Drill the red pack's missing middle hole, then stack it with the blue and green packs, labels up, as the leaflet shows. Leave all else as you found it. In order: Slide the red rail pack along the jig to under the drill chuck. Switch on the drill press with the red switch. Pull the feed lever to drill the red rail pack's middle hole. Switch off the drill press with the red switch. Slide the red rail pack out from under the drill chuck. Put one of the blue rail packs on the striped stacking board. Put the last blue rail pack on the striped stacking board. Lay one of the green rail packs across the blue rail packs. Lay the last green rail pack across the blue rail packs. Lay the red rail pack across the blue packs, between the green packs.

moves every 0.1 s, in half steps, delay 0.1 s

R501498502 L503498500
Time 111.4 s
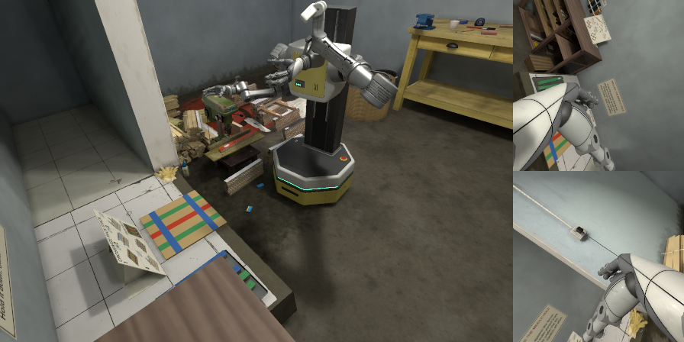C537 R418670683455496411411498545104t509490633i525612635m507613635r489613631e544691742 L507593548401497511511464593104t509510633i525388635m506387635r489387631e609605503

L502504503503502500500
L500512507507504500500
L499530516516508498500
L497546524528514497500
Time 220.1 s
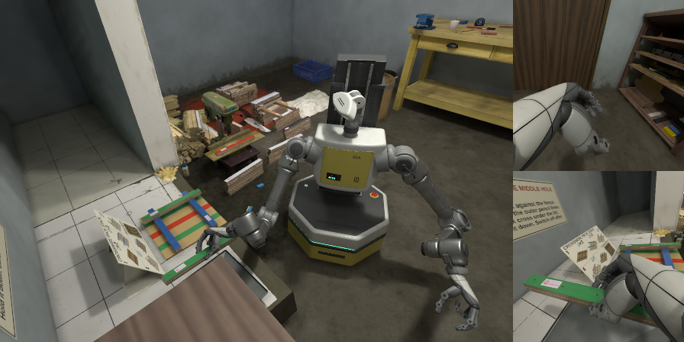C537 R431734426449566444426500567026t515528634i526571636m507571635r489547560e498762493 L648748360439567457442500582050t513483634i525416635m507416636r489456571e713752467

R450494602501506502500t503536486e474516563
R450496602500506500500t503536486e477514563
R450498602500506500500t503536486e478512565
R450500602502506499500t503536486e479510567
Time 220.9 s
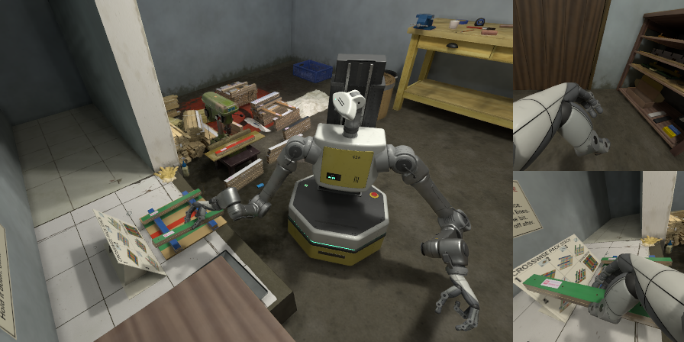C537 R410736467447568449431499572026t515528634i526571636m507571635r489547560e489767520 L648748360439567457442500582050t513483634i525416635m507416636r489456571e712752467

R456544590509508491500t503536486i498481493e499508564
R457550587510506490500t503536486e501506560
R460562582511506487500t502536486e506506557
R463568573511506487500t503536486e507506551
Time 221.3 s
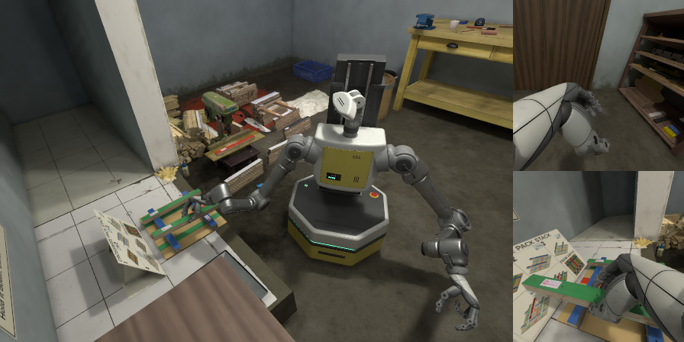C537 R401747486449574456434499575026t515528634i526570635m507571635r489547560e488769534 L648748360440567457442500582050t513483634i525416635m507416636r489456571e712752467

R472570557510506490500t503536486e512508541
R480566541507504493500t503536486e515510531
R491552521t503536486e517510520
R497532507t503536486
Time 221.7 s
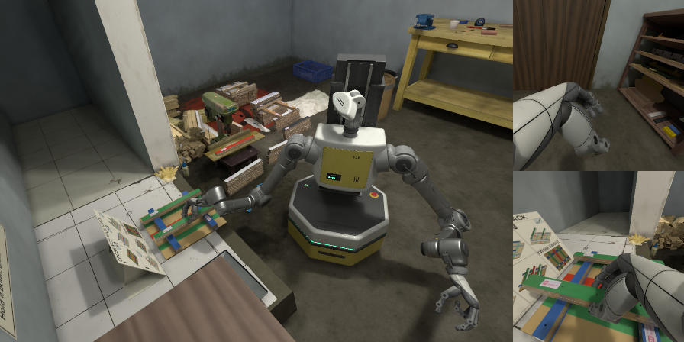C537 R395762497454580462436500577026t515528634i527570635m507571635r489547560e491770543 L648748360440567457442500582050t513483634i525416635m507416636r489456571e712752467

R501512502t503536486
Rt503536486
Rt503536486
R500496500t503536486
Rt503536486
Rt503536486
Rt503536486
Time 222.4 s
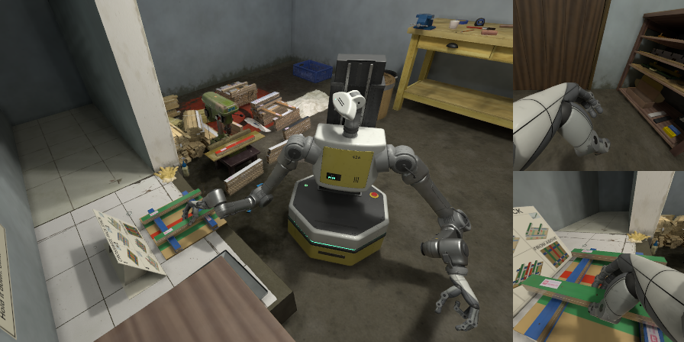C537 R395765497453580462436499577026t515528634i527570635m507571635r489547560e493772544 L648748360440567457442500582050t513483634i525416635m507416636r489456571e712752467

Rt503536486
R502496499t503536486
Rt503536486
Rt503536486
Rt503536486
Rt503536486
Rt503536486
R503500500t503536486
R503508500502502499500t503536486
R504516502502504499500t503536486
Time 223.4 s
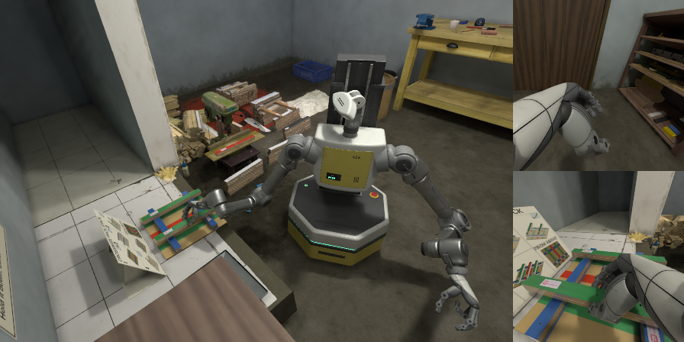C537 R395766497453580462436499577026t515528634i527570635m507571635r489547560e493772544 L648748360440567457442500582050t513483634i525416635m507416636r489456571e712752467

R504522502502504499500t503536486
R503520500t503536486
R503514500t503536486
R501506502t503536486
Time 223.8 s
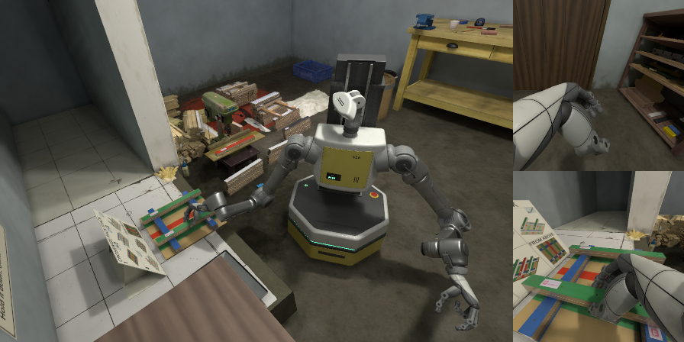C537 R396770497453581464438499579026t515528634i527570635m507571635r489547560e495773544 L648748360440567457442500582050t513483634i525416635m507416636r489456571e712752467

Rt503536486
R500498500t503536486
Rt503536486
Rt503536486
Rt501519495i498491497m500491497
Rt500499500i500499500m500499500
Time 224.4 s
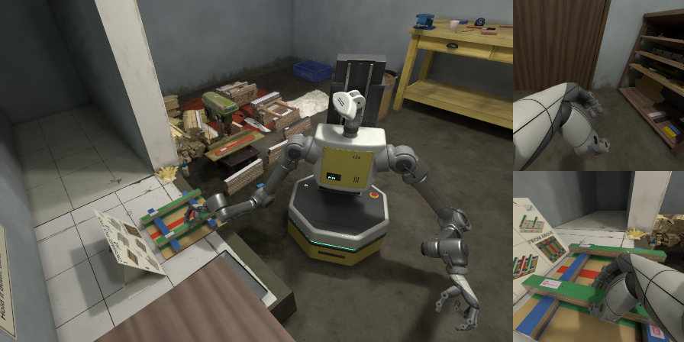C537 R396772497453581464438499579026t515528634i527570635m507571635r489547560e495773544 L648748360440567457442500582050t513483634i525416635m507416636r489456571e712752467

Ri500501500m500501500
hold
Rt500501500i500501500m500501500
Rt500500499i500501500m500501500
Rt499496500i500505500m500505500
Rt499495500i500506500m500506500r500498505
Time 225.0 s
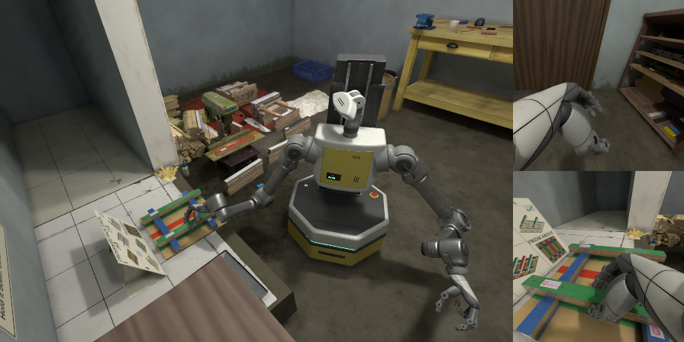C537 R396771497453581464438499579031t514525634i527573636m507573636r489547560e495773544 L648748360440567457442500582050t513483634i525416635m507416636r489456571e712752467

Rt500497500m500504499r500497507
Rt500500501i499502500r500497507
Rt500501500r500499506
R500498500t500501500
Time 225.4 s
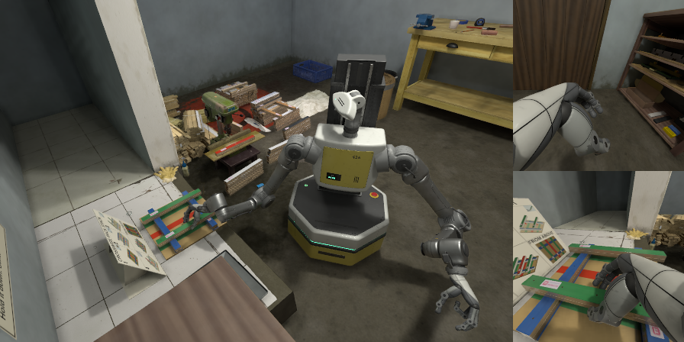C537 R396771497453581464438499579041t514522634i526579636m507578635r489544567e495773544 L648748360440567457442500582050t513483634i525416635m507416636r489456571e712752467

R500496500
Rr500500501
R500492500
R500484500
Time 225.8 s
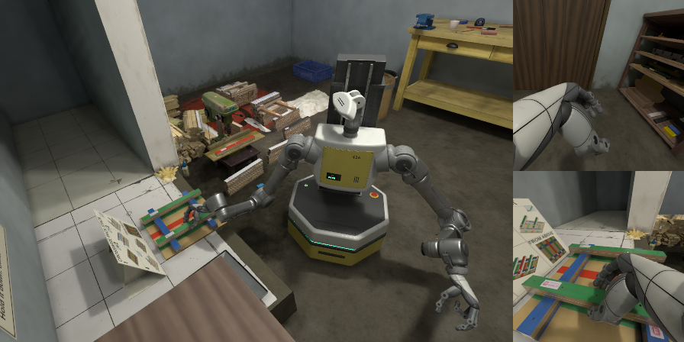C537 R396771497453581464438499579040t514523634i526579636m507578635r489544571e495773544 L648748360440567457442500582050t513483634i525416635m507416636r489456571e712752467

R502468499
R505450497e478488493
R521442485498496501500
R543444467497492502500
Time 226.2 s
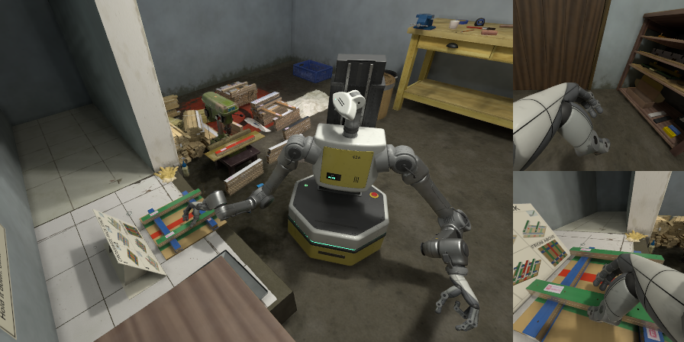C537 R396765497453581464438499579040t514523634i526579636m507578635r489543571e493772542 L648748360440567457442500582050t513483634i525416635m507416636r489456571e712752467

R563454450497488502500
R573462440497486502500e516508474
R580472436495484503500e521510475
R581480435495484503500e529514475
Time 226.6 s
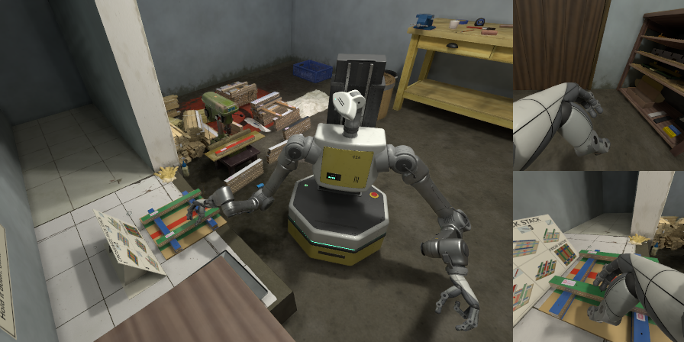C537 R407755487455579459432499574040t514523634i526579636m507578635r489543571e494772538 L648748360440567457442500582050t513483634i525416635m507416636r489456571e712752467

R582488432495484503500e533514474
R580492433495484503500e535514473
R576494438494484502500e534512476
R567496445496486501500e529510479
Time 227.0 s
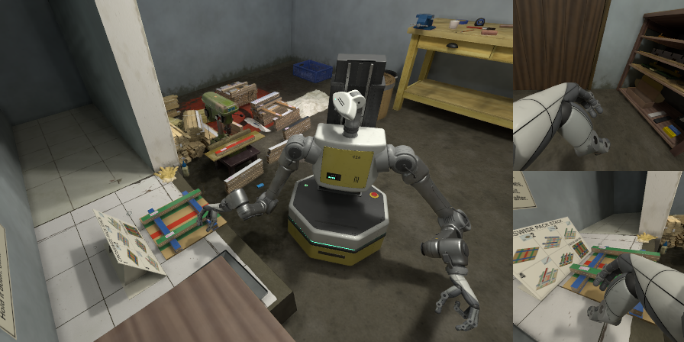C537 R424752473457576452425499566040t514523634i526579636m507578635r489543571e500775533 L648748360440567457442500582050t513483634i525416635m507416636r489456571e712752467

R551496458497490502500
R533498471498492501500
R518498484
hold
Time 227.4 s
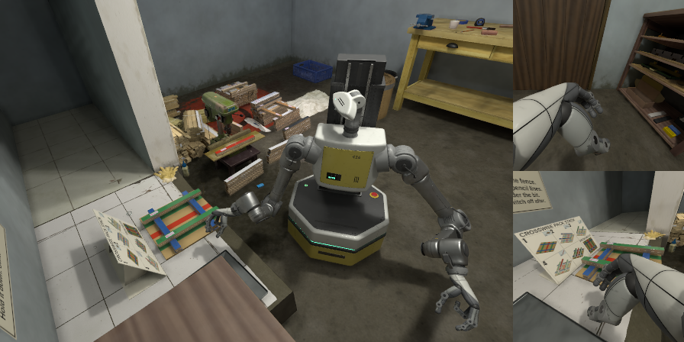C537 R435752464459575447420499560040t514523634i526579636m507578635r489543571e505777529 L648748360440567457442500582050t513483634i525416635m507416636r489456571e712752467

hold
hold
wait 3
R498500501
R498500501498500501500
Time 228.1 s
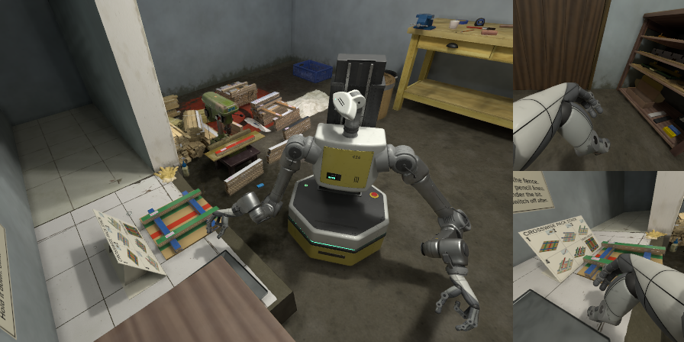C537 R436752463460575447420500560040t514523634i526579636m507578635r489543571e506777529 L648748360440567457442500582050t513483634i525416635m507416636r489456571e712752467

hold
R501500502
hold
B500499496
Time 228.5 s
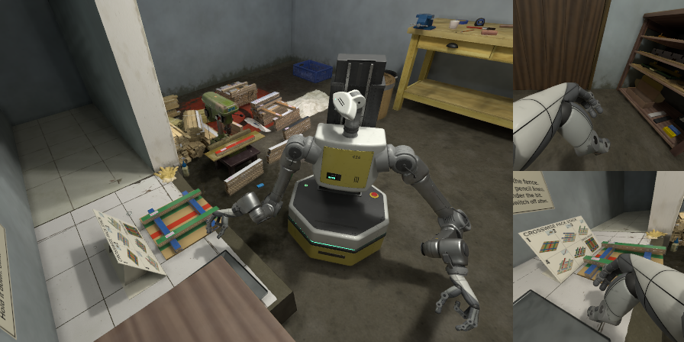C537 R436752464460574446420499560040t514523634i526579636m507578635r489543571e506777529 L648748360440567457442500582050t513483634i525416635m507416636r489456571e712752467

B499498487
B498496477
B497494468
B496492459
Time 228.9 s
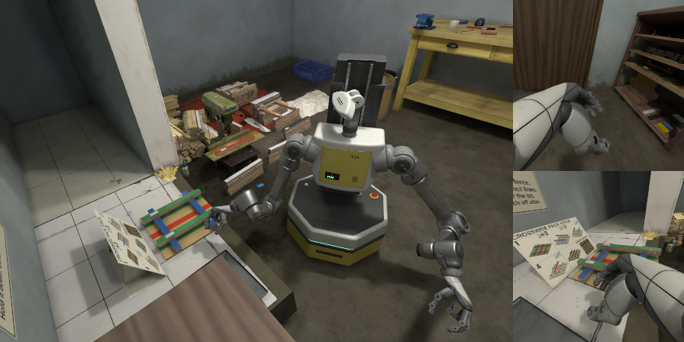C537 R432752472457574448422499563040t514523634i526579636m507578635r489543571e505777533 L639748359438567460446500584050t513483634i525416635m507416636r489456571e709752464

B495491450
B494490442
B493489436
B493488430
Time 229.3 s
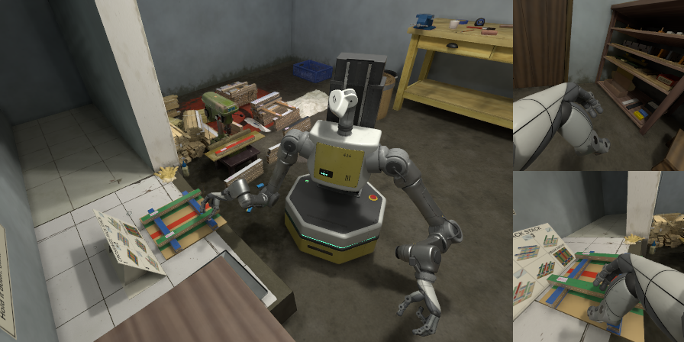C537 R421752501450574455433499574040t514523634i526579636m507578635r489543571e502777549 L609748358432567470459500591050t513483634i525416635m507416636r489456571e695752453

B492487425
B492486420
B491485416
B491485414
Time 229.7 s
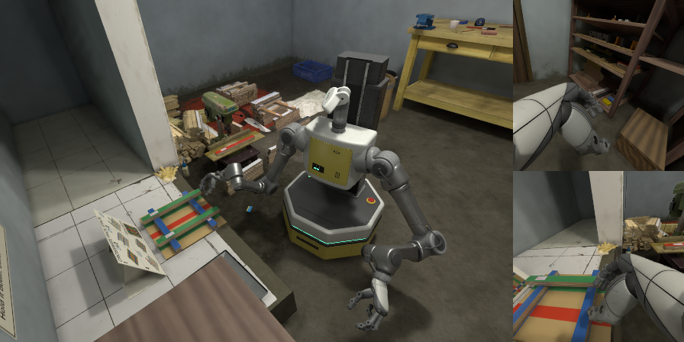C537 R412752545442574467450500587040t514523634i526579636m507578635r489543571e502777574 L565748366427567485480500598050t513483634i525416635m507416636r489456571e671752440

B491485413
B491485414
B491485415
B491486418
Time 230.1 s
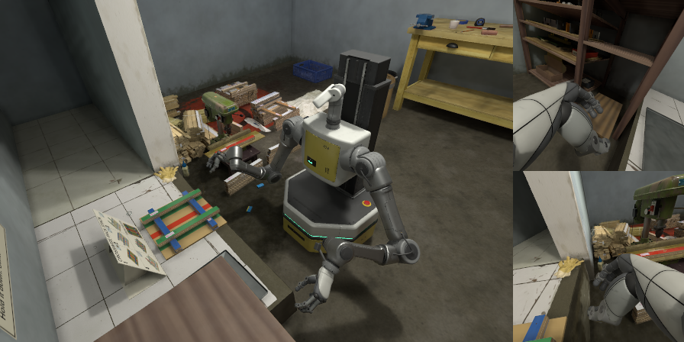C537 R415752597435574482473500596040t514523634i526579636m507578635r489543571e509777603 L519748385426567503504500600050t513483634i525416635m507416636r489456571e639752431

B492486421
B493487425
B493488432
B494489438
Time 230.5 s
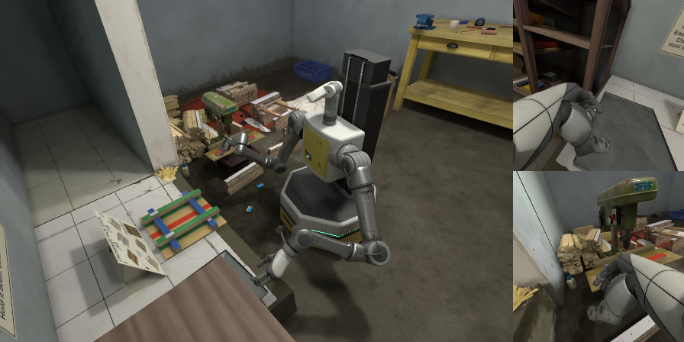C537 R428752642433574497495500600040t514523634i526579636m507578635r489543571e522777627 L482748412429567519526500596050t513483634i525416635m507416636r489456571e609752430

B494490445
B495492453
B496493462
B498495471
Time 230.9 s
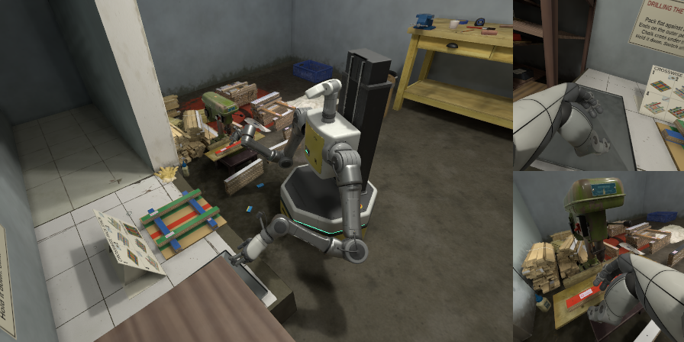C537 R442752670433574507510500600040t514523634i526579636m507578635r489543571e534777642 L462748434432567530540500591050t513483634i525416635m507416636r489456571e589752433

B499496480
B499498490
hold
hold
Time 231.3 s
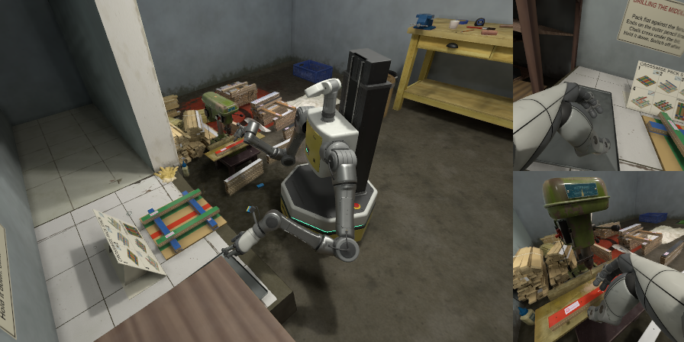C537 R448752678434574510515500599040t514523634i526579636m507578635r489543571e539777647 L456748442434567533545500589050t513483634i525416635m507416636r489456571e580752436

hold
hold
R503500505500496503500
R504504509501492504500
R507510520501486509500
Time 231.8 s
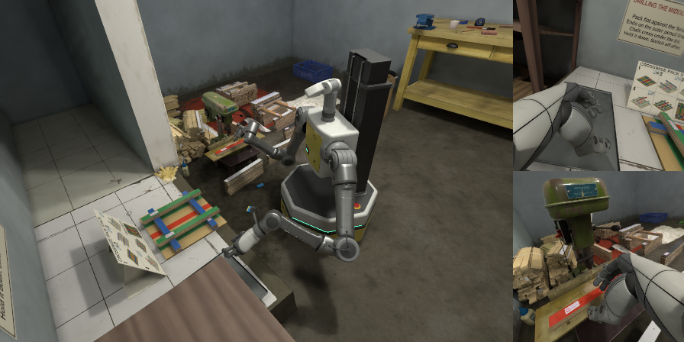C537 R448752678433574510514500599040t514523634i526579636m507578635r489543571e539777647 L456748442434567533545500589050t513483634i525416635m507416636r489456571e581752436

R511514529501480512500
R516520540499472513500
R516524547499468513500e600494551
R517524552500464510500
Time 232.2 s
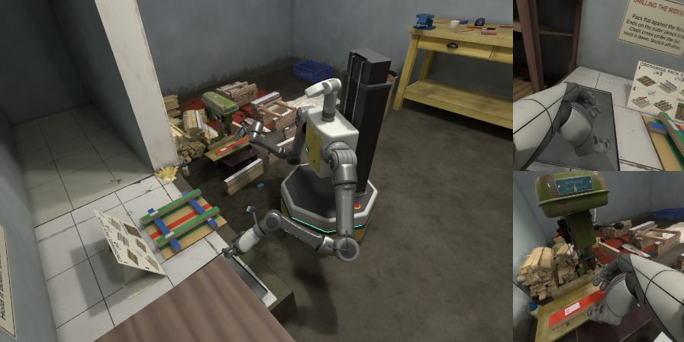C537 R449755683428569500500500600040t514523634i526579636m507578635r489543571e552778652 L456748442434567533545500589050t513483634i525416635m507416636r489456571e581752436

R518524553500462507500
R520522555501462504500
R517522554501462502500
R516522553502462496500
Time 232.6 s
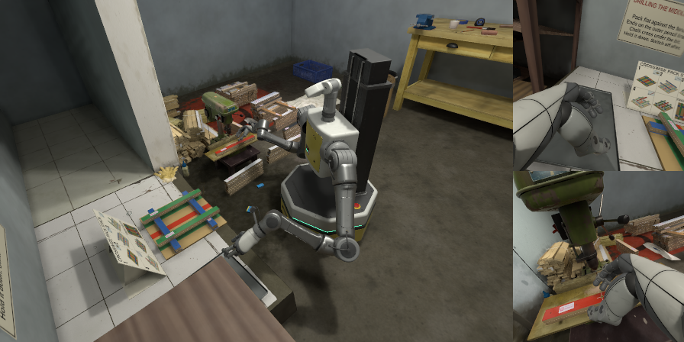C537 R452760693427566481474499597040t514523634i526579636m507578635r489543571e571773665 L456748442434567533545500589050t513483634i525416635m507416636r489456571e581752436

R516522553503464493500
R513518550506466488500e546424592
R511516543510468486500e531418591
R508510536513474483500
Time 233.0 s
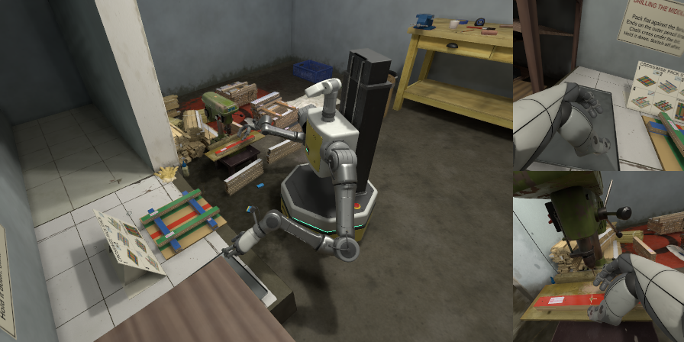C537 R456765703438570465450499587040t514523634i526579636m507578635r489543571e582760683 L456748442434567533545500589050t513483634i525416635m507416636r489456571e581752436

R507508527513480483500
R504504517508488487500
R504502509506492491500
hold
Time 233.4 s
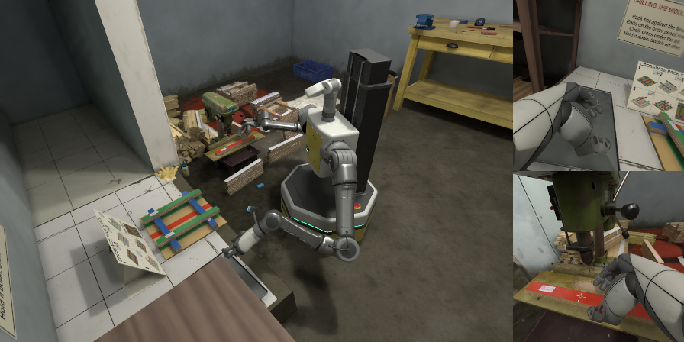C537 R457768708451579462438499578040t514523634i526579636m507578635r489543571e584748695 L456748442434567533545500589050t513483634i525416635m507416636r489456571e581752436

R501498502
hold
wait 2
R496502505
R491508511
